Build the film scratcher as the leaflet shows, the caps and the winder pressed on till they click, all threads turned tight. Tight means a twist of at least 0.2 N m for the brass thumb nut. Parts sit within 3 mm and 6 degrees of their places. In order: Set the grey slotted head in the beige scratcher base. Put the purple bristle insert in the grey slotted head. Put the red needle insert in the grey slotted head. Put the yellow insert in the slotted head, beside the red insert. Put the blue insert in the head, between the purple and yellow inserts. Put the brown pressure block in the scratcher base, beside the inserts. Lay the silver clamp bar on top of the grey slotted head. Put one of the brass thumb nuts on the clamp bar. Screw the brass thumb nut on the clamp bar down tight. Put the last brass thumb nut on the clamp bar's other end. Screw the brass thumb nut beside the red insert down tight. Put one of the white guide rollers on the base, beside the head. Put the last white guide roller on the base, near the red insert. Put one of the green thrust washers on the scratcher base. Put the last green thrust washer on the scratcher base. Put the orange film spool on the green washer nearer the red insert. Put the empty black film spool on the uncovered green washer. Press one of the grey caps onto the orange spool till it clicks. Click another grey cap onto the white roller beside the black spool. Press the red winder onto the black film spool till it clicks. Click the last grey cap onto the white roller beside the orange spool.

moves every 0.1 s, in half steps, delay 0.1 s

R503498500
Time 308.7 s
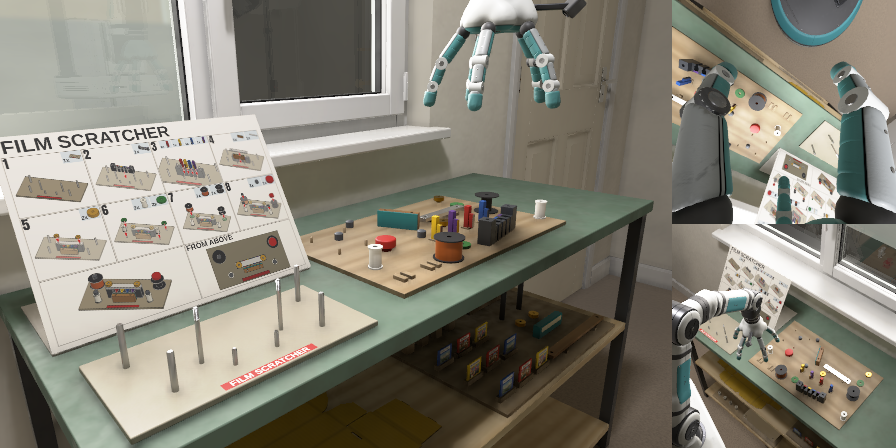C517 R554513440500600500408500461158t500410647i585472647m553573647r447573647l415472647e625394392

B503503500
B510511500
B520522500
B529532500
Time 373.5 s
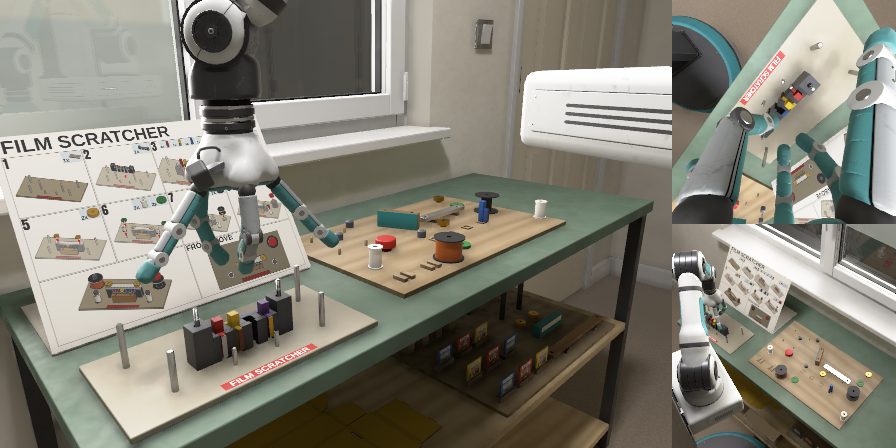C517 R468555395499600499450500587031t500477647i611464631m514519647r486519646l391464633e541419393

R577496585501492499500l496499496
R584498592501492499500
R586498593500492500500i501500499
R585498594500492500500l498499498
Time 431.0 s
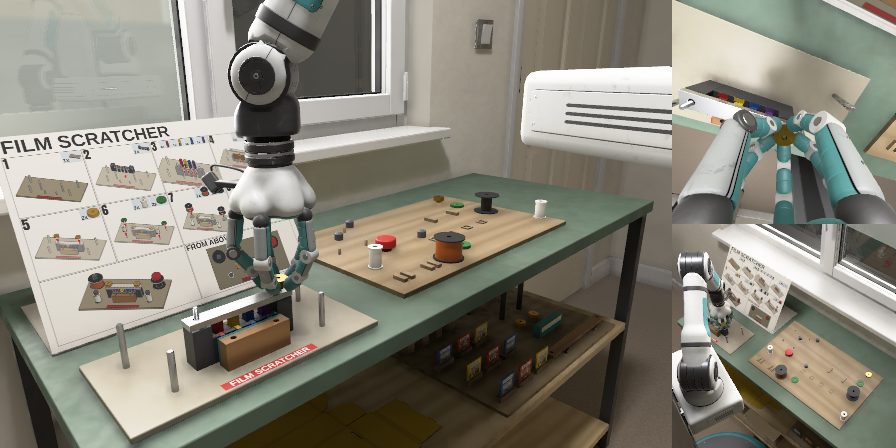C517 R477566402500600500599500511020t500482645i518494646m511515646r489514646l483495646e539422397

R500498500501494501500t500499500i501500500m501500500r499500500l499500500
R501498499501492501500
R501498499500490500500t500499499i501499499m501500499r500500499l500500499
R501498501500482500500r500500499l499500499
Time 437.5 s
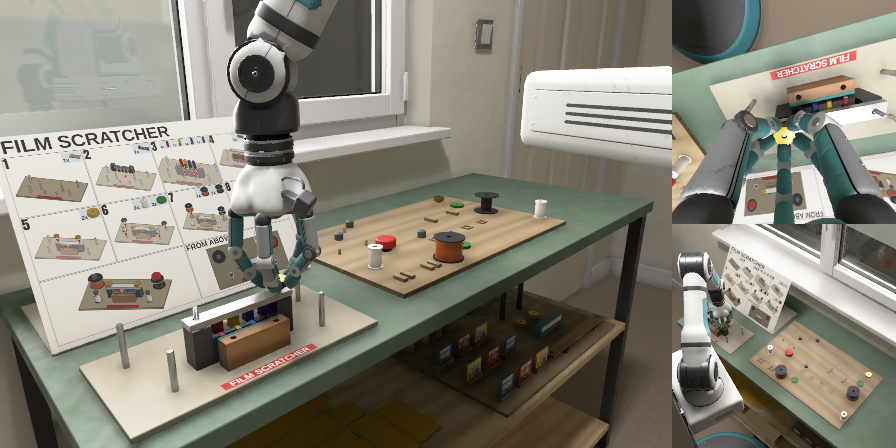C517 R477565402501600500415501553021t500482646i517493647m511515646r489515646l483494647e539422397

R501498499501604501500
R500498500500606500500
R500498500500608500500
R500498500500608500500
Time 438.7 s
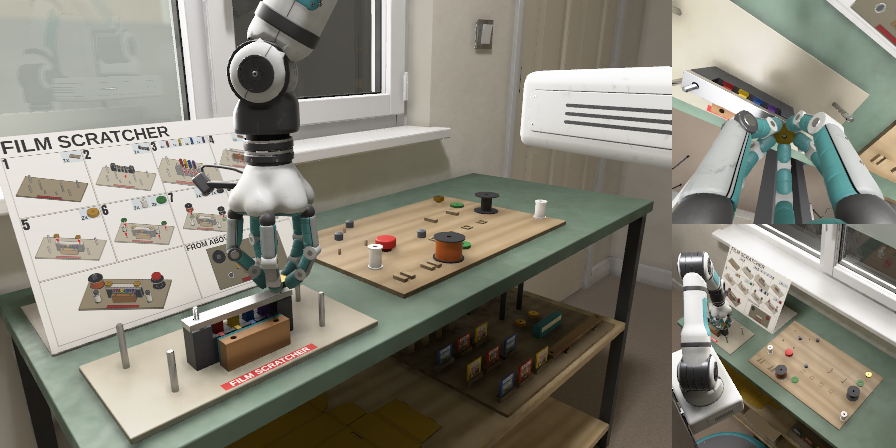C517 R477566402500600499598500522021t500482646i517494647m511515646r489515646l483495647e539422397

hold
hold
Rt500509495i485508491m492488492r507487492l514507491
R503498500501496501500t500503499i495503498m497496498r503495498l505502498
Rt500499500i501500500m501500500r500501500l499500500
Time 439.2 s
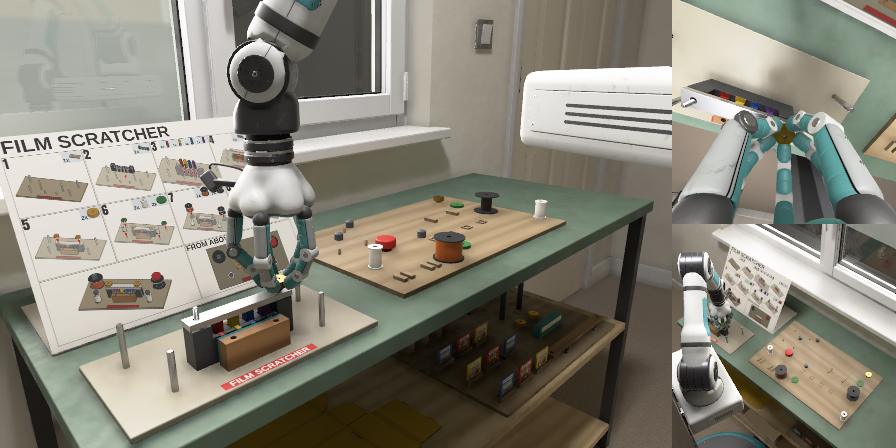C517 R477566402500600499599500513021t500482646i517494647m511515646r489515646l483495647e539422397

R503498500500494500500m501500500
R503498500500490500500m501500499r500501499
R503498500500482500500t500500499i500500499m500500499r499501499l500500499
R501498499500448500500t500497500i503499500m502502500r498502500l498500500
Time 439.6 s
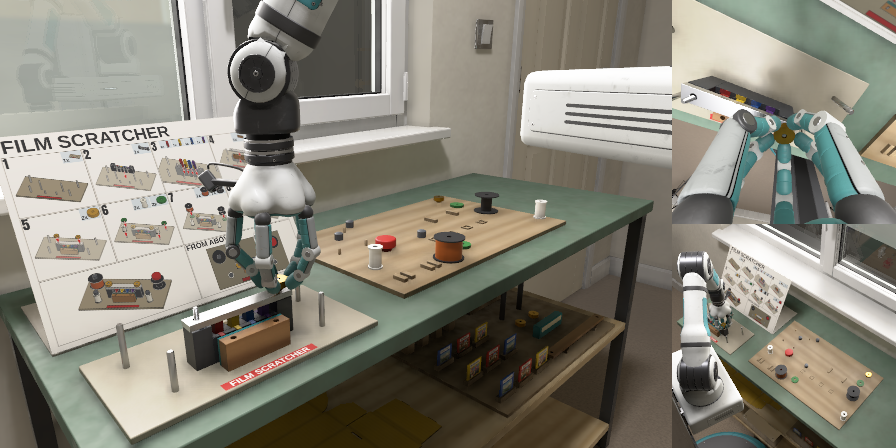C517 R477565402500600500598500518025t500480646i519493647m512517647r488517647l481494647e539422397

R501498499500412500500t500493499i507498499m504506500r496505500l492498499
R503498500500396500500t500492500
R503498500500394500500t500496500m502503500l495498500
R501498501500394500500t500499501
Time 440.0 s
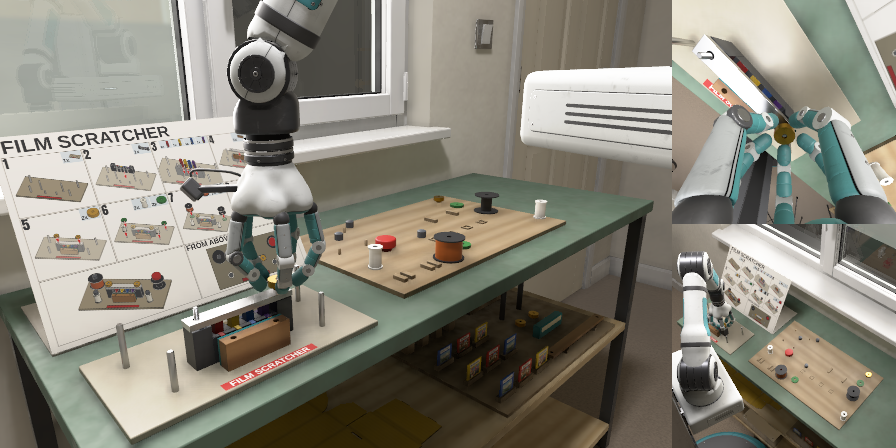C517 R477565402500600500574500567035t500474646i524492646m515521646r485520646l476492646e539422397

R500498500500394500500i500500501
R503498500500392500500
R503498500500392500500
R503498500500394500500
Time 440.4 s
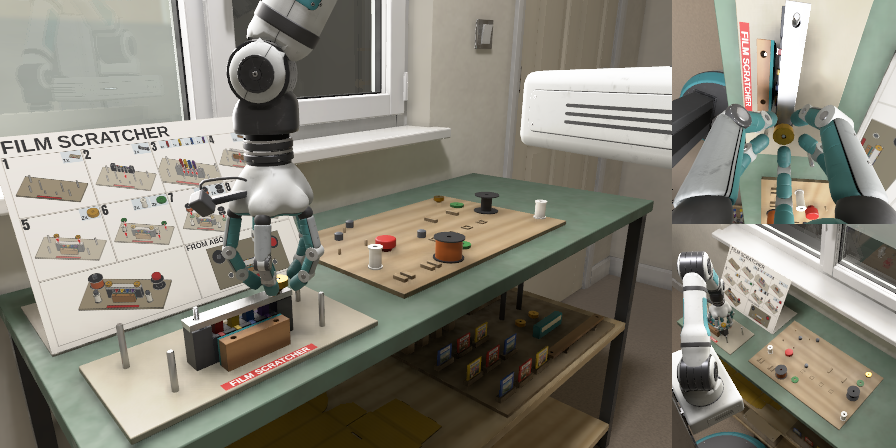C517 R477566402500600500503500600038t500473647i526491647m516522646r484522646l474491647e539422396

R501498499499394499500
R501498499499392499500
R503498500500392500500
R503498500500394500500
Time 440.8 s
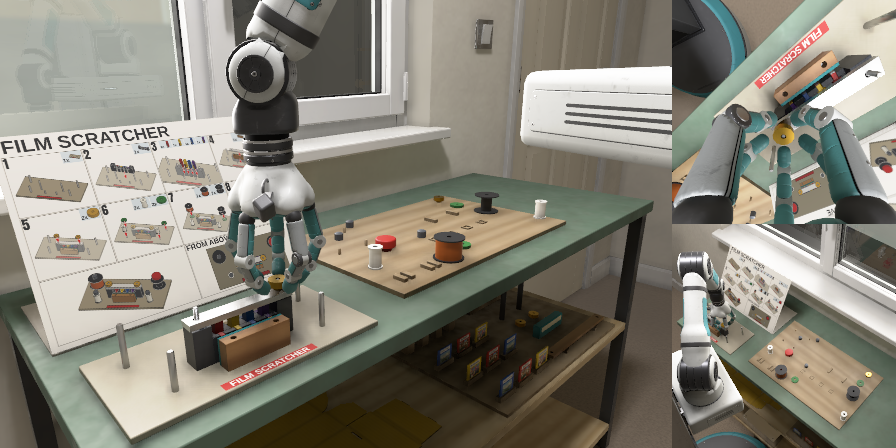C517 R477565402501600500430500571038t500473647i526491647m516522646r484522646l474491647e539422397

R503498500500396500500
R503498500500396500500
R503498500500398500500
R500498500500398500500
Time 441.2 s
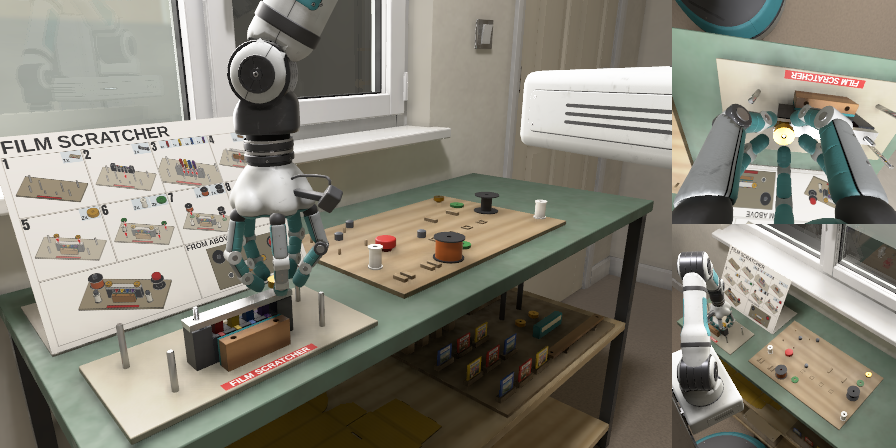C517 R477566402500600500400500500038t500473647i526491647m516522646r484522646l474491647e539422396

R500498500500398500500
R503498500500398500500
R503498500500398500500
R503498500500398500500
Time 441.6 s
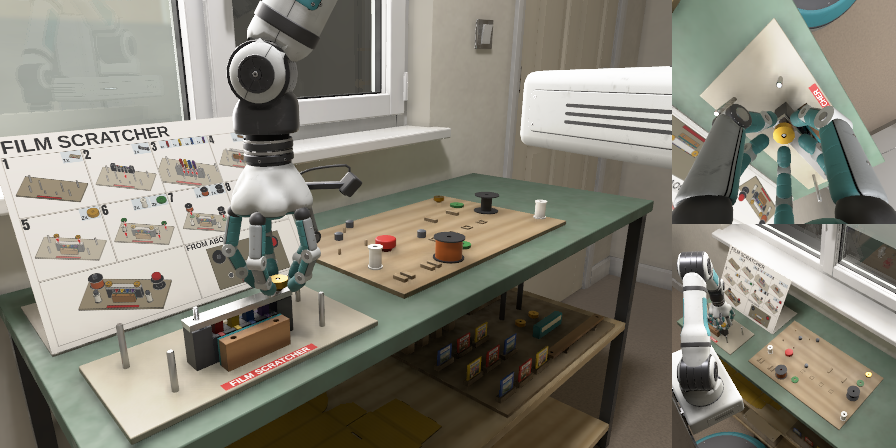C517 R477566402500600500428500430038t500473647i526491647m516522646r484522646l474491647e539422397

R501498499500398500500
R501498499500398500500
R503498500500398500500
R503498500500398500500
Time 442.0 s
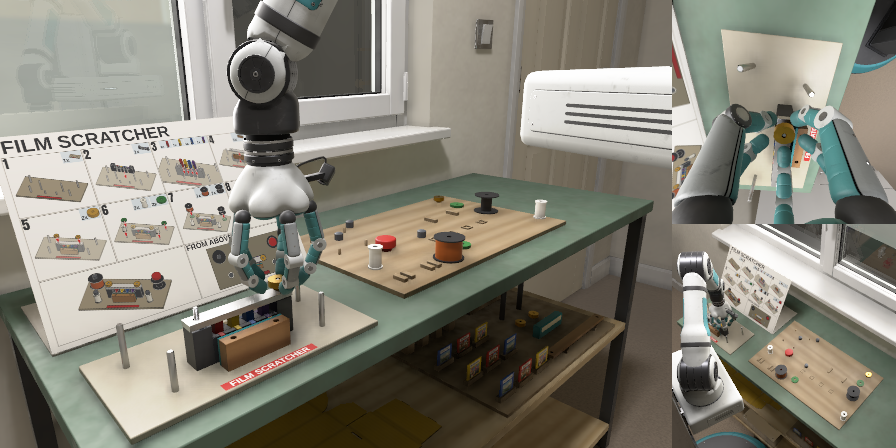C517 R477566402500600500497500400038t500473647i526491647m516522646r484522646l474491647e539422396

R503498500500398500500
R503498500500398500500
R503498500499398501500
R501498499499400501500
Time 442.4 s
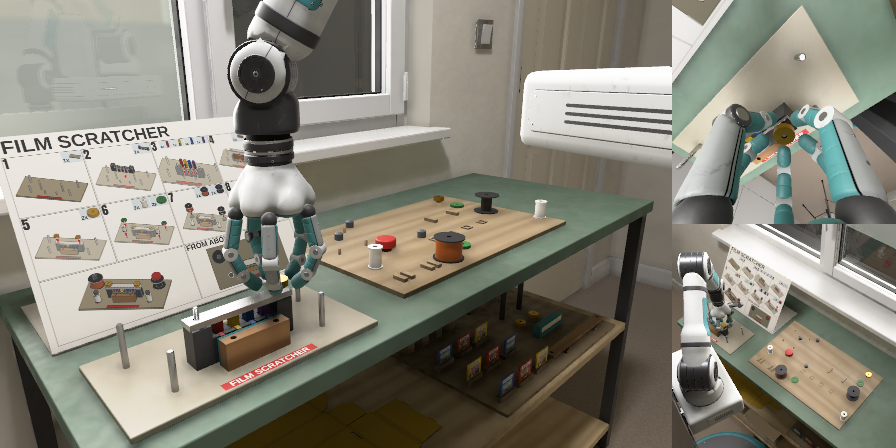C517 R477566402500600500567500426038t500473647i526491647m516522646r484522646l474491647e539422397

R501498499500428500500
R503498500500468500500
hold
hold
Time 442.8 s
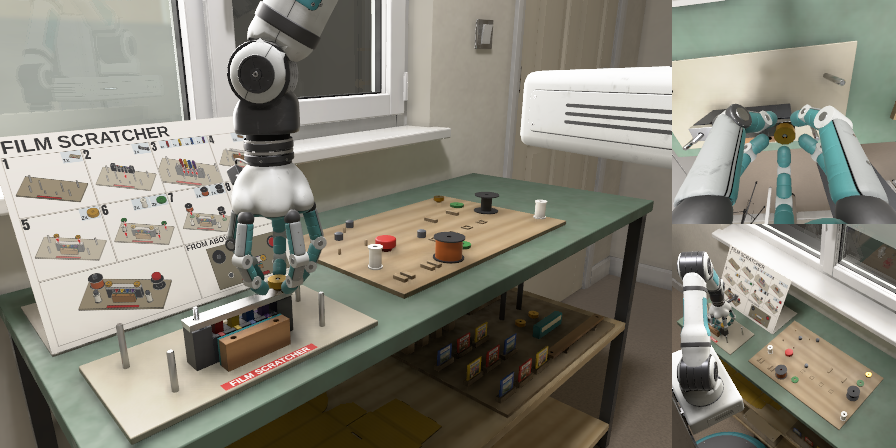C517 R477566402500600500595500469038t500473647i526491647m516522646r484522646l474491647e539422397

R500498500500504500500t500501500i498501499l501500500
Rt500504500i495502499m498497500r502497500l504501500
R503498500500504500500t500505500i495502500l505502500
R504498498500506500500t500505500i496502500m497497500l505502500
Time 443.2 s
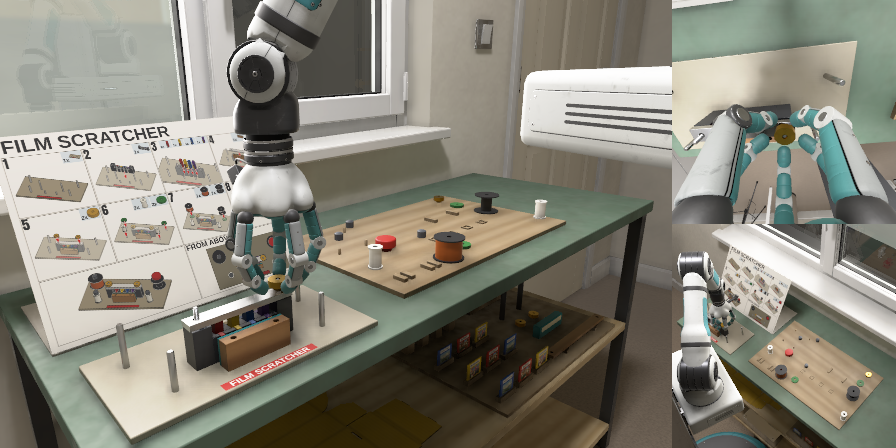C517 R477566402500600500595500468036t500474647i524492646m516521646r484521646l475492647e539422397

R503498500500510500500t500505500i496502500m497496500r502497500l505502500
R503498500500518500500t500505500i495502500r502497500l505502500
R503498500501550501500t500505500i495502500m497496500r502497500l505502500
R503498500501584501500t500500499i500500499m497496500r503497500l506502499
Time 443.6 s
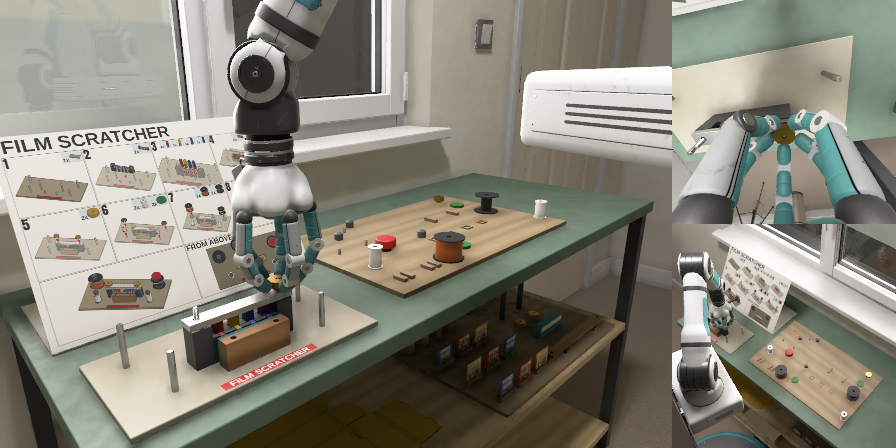C517 R477566402500600499592500460026t500480647i520494647m512517647r487518646l480494647e539422397

R503498500500600500500t500502499i497501499m499499500r500499500l502500499
R501498499500602500500t500507496i489504494m495493495r504494496l509502494
R501498499500604500500t500513494i482507491m490488491r508488492l516505491
R501498499500604500500t500516492i479508487m488484488r511484489l521506488
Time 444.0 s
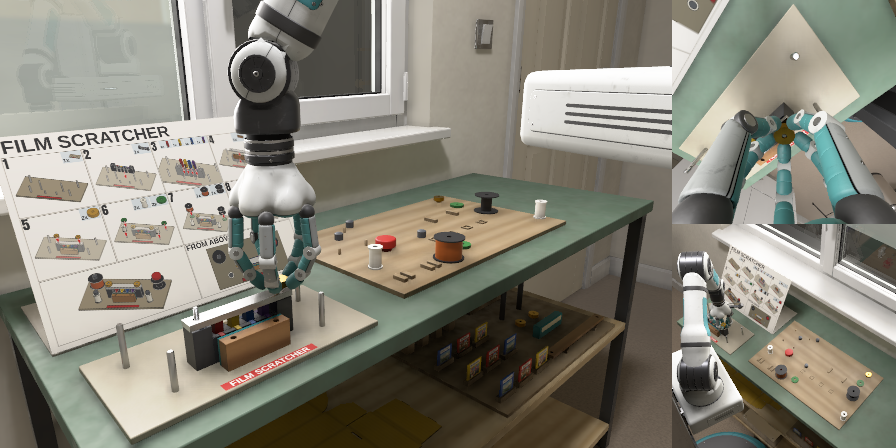C517 R477565402500600500546500411023t500481647i518493647m512516647r488517646l482495647e539422397

R501498499500602500500t500515492m488485489r510485490l520506488
R501498499500602500500
R501496499500602500500
R501496499500604500500
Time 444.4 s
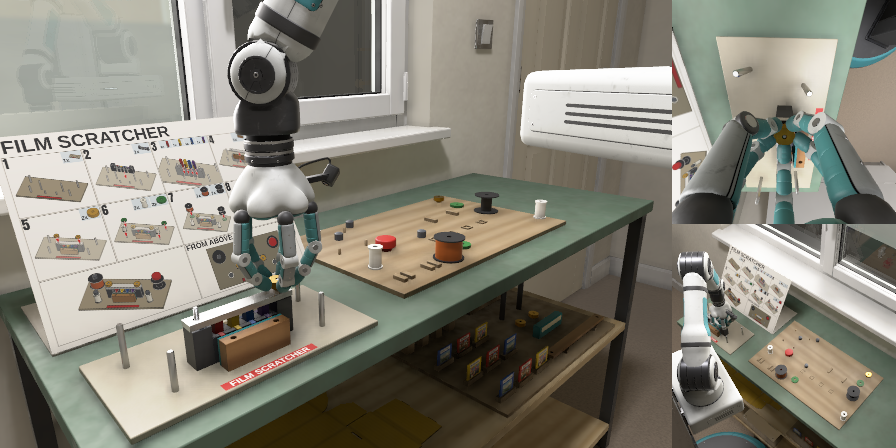C517 R477566402500600500470500405021t500483646i518494647m511515646r489516646l483495646e539422397

R501498499500604500500
R501498499501602501500
R501496499501602501500
R500496497499602501500
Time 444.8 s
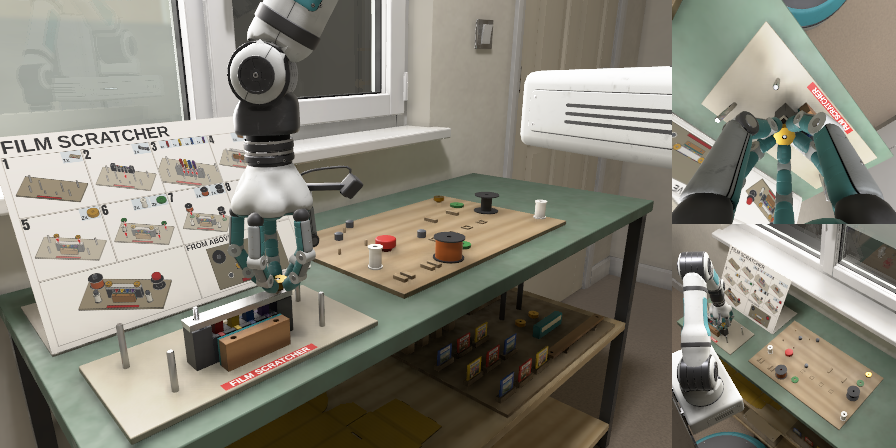C517 R477566402501600500412501453021t500483646i517494647m511515646r489516646l483495646e539422397

R500498500499604501500
R500498500500604500500
R500496500500602500500
R500498500501602501500
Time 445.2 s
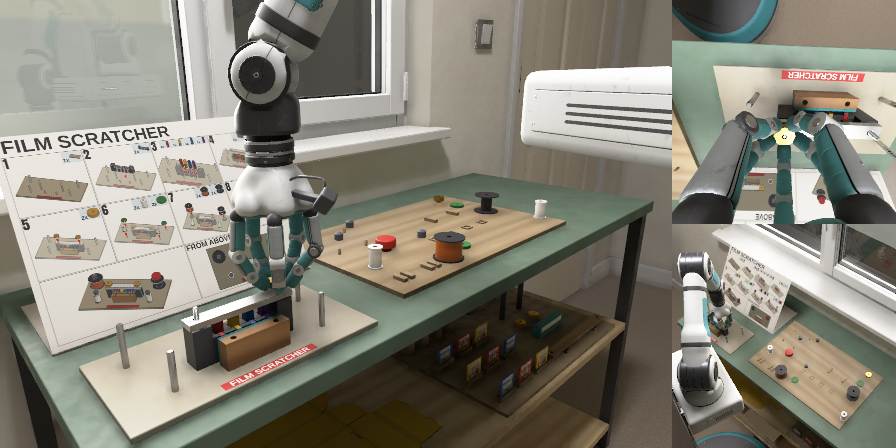C517 R477566402501600500404501528021t500483646i517494647m511515646r489516646l483495646e539422397

R500498500501604501500
R500496500500604500500
R500498500499602501500
R500498500501602501500
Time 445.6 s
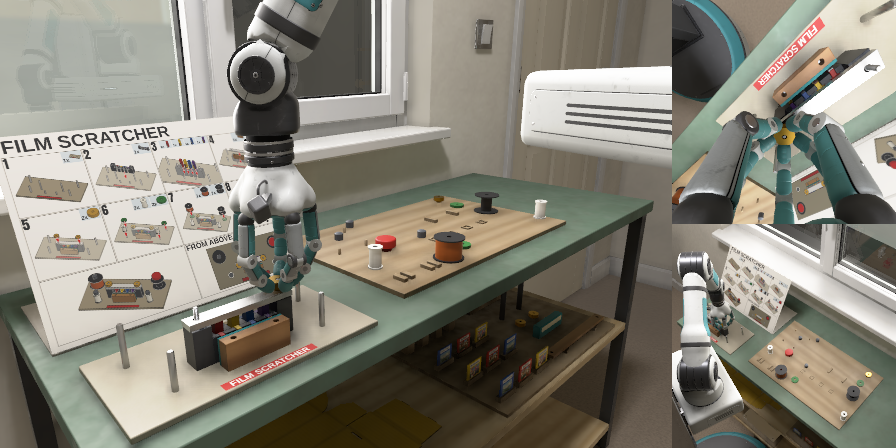C517 R477566402501600500451500587021t500483646i517494647m511515646r489516646l483495646e539422397

R501496501501602501500
R501498501500602500500
R501498501500604500500
R501498501500604500500
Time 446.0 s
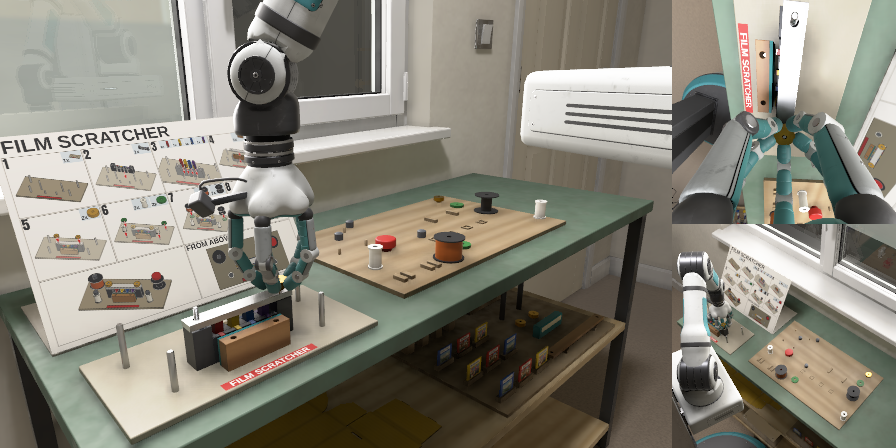C517 R477566402500600500525500597021t500483646i517494646m511515646r489516646l483495646e539422397

R501498501501602501500
R503498500501602501500i480506489m489484489
R503498500500602500500
R503498500500594500500
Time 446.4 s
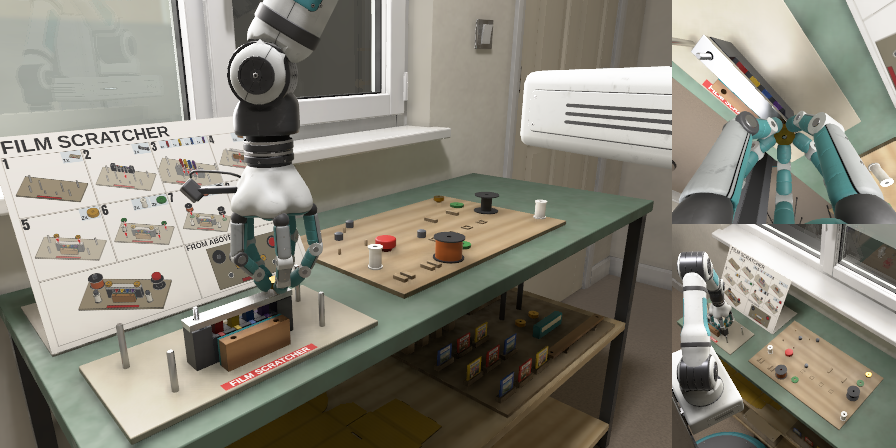C517 R477566402500600500586500552021t500483646i517494647m511515646r489516646l483495646e539422397

R503498500500556500500
R503498500500518500500
Rt500512494i483507490m491486491r509487492l516505491
Rt500509495i486506492m493488493r507490494l513504493
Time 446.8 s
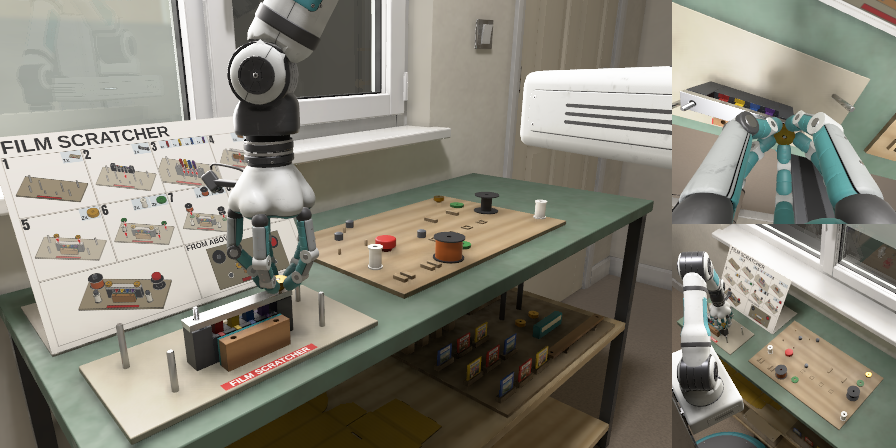C517 R477566402500600500600500510021t500483646i517493647m511515646r489516646l483495646e539422397

Rt500507497i490504495m495492495r505493496l510503495
R503498500500498500500t500502499i497501499m498498499r502498499l503501499
R503498500500496500500t500500499i500499500m500501500r500500499l500500499
R503498500500496500500t500500499r500500499l500500499
R503498500500494500500t500500499i500499499m500500499r500500499l500500499
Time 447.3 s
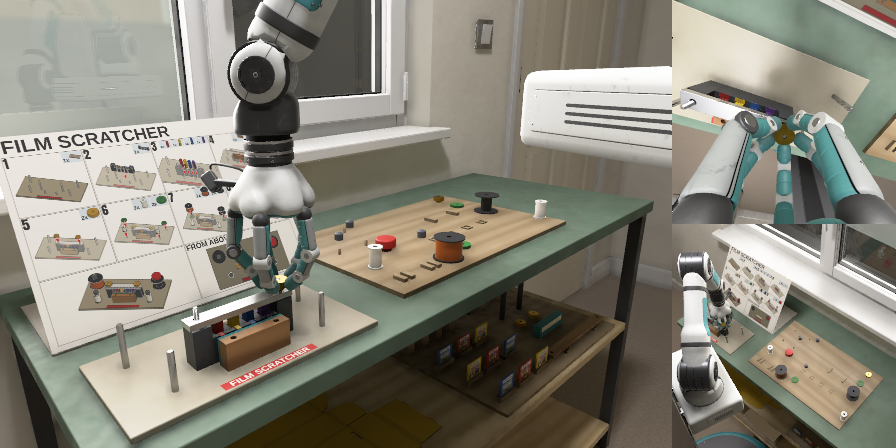C517 R477566402500600500599500512024t500481647i519493648m512517647r488517646l481494647e539422397

R503498500500490500500t500499500i501500500m501500500r500501500l499500500
R503498500500480500500t500497500i503499500m502502500r498503500l497499500
R503498500500446500500t500492500i508498499m505506500r496506500l493498500
R501498499500414500500i506498499m504505500r496505501
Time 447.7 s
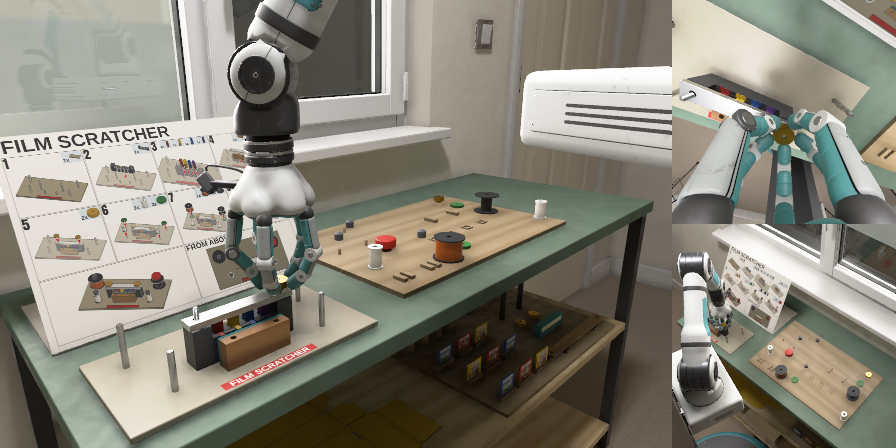C517 R477566402500600500597500525028t500479646i520492647m513518646r487519646l479493647e539422397

R501498499500400500500t500496500i504499500m502503500
R503498500500398500500r499500501l498499500
R503498500500396500500r500499500
R503498500499396501500i500501500
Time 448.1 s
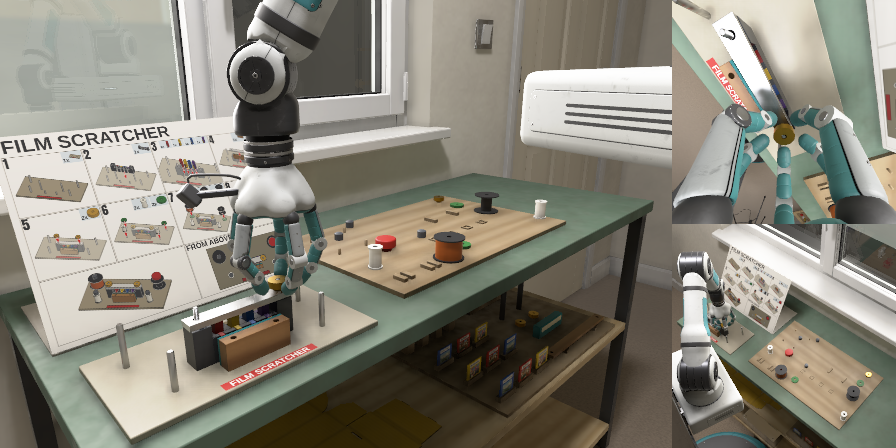C517 R477566402500600500554500584039t500473646i526491647m516522646r483522647l474492647e539422397

R501498499499398501500
R501498501500398500500
R500498500500398500500
R503498500500398500500
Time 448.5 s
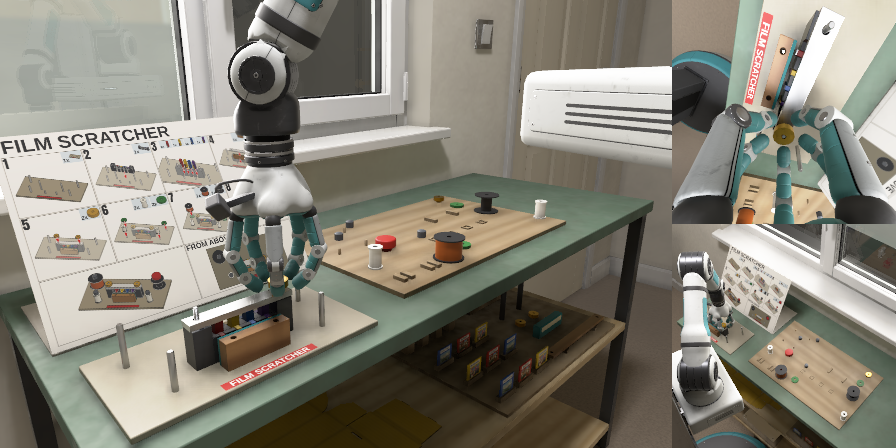C517 R477566402500600500479500598038t500473646i526492647m516522646r484522646l474491647e539422397

R503498500500396500500
R503498500500396500500
R501498499500398500500
R501498499500398500500
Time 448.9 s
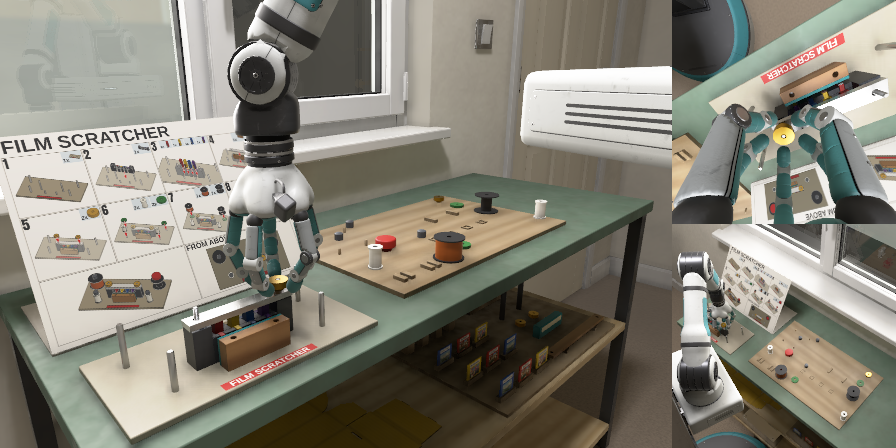C517 R477566402500600500417500555038t500473646i526492647m516522646r484522646l474491647e539422397

R503498500500398500500
R503498500500398500500
R503498500500398500500
R501498499500396500500
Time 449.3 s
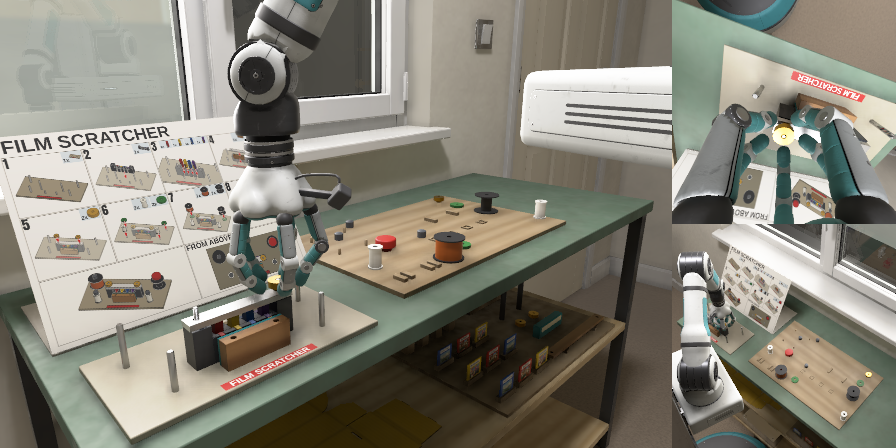C517 R477566402500600500402500482038t500473646i526492647m516522646r484522646l474491647e539422397

R503498500500396500500
R503498500500398500500
R501498501500398500500
R500498500500398500500
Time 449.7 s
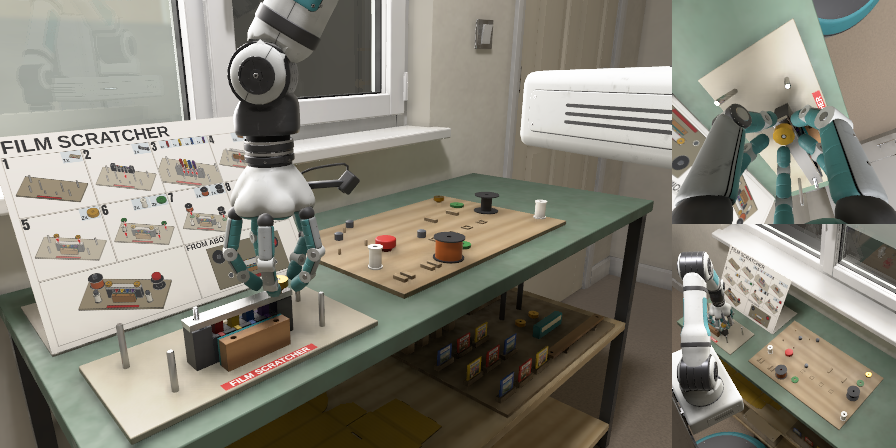C517 R477566402500600500443500418038t500473646i526492647m516522646r484522646l474491647e539422397

R503498500500398500500
R504498498500396500500
R503498500500396500500
R501498499500398500500
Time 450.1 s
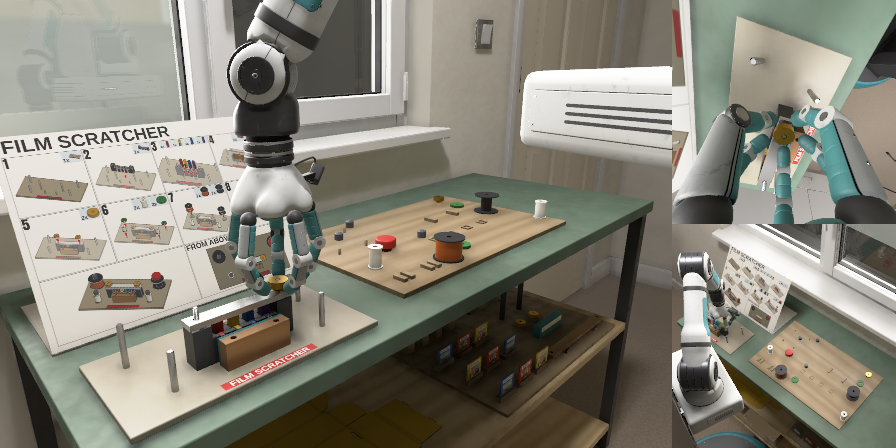C517 R477566402500600500517500401038t500473646i526492647m516522646r484522646l474491647e539422397

R503498500499398501500
R503498500499398501500
R503496500500398500500
R501496499500410500500
